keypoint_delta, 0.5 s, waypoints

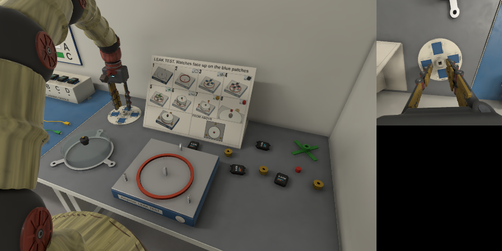R -308 554 877, 0 100 0, -97 0 23, 40. Base. Camera 1393, -2 61 79, 100 3 0

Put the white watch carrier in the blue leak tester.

R497528498500499500500499500
